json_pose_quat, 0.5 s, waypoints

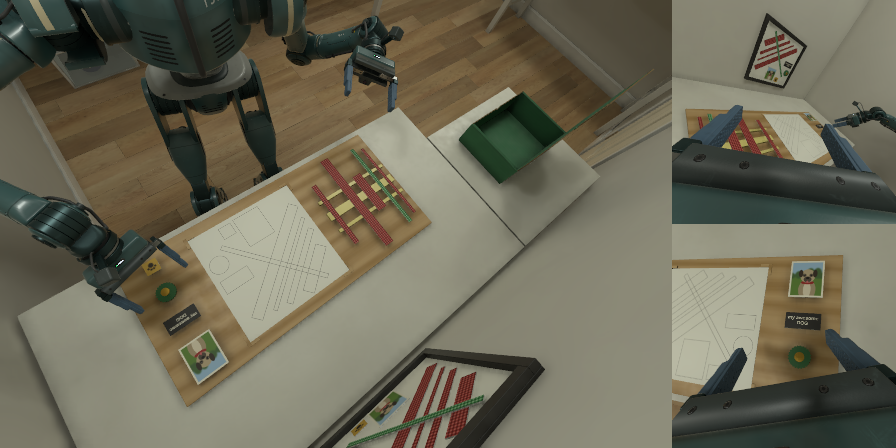R 551 -226 115, 48 31 -82, 52 -85 -2, 110. L 316 357 240, 89 -45 -7, -42 -87 26, 110. Base. Camera 753 -11 802, -27 26 -93, 39 91 15
{"right": {"position": [0.551, -0.226, 0.115], "rotation": [0.090, -0.920, -0.255, -0.285], "gripper": 0.110}, "left": {"position": [0.316, 0.357, 0.240], "rotation": [0.244, 0.727, -0.077, 0.637], "gripper": 0.110}, "base": [0.000, 0.000, 0.000]}

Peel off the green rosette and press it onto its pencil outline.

{"right": {"position": [0.555, -0.242, 0.110], "rotation": [0.076, -0.925, -0.240, -0.286]}, "left": {"position": [0.316, 0.357, 0.241]}}
